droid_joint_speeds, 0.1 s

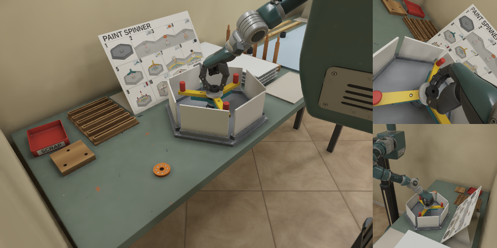R joints 86 81 -123 116 39 -28 50, 441 -300 102, -1 1 -100, 96 26 -1, 27, tips 14 24 124, 24 65 125, 6 66 125, -10 41 57, -21 41 52. Torso joints 860. Base. Camera 59 376 529, 48 -64 -60, -82 -57 -5

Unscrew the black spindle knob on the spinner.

[0.42, -0.04, -0.38, -0.28, 1.91, 0.34, -2.47, 0.87, 0.000, 0.000, 0.000, 0.000, 0.000, 0.000, 0.000, 0.000, 0.000, 0.000, 0.000, 0.000, 0.000, 0.000, 0.000, 0.000, 0.000, 0.000, 0.00]
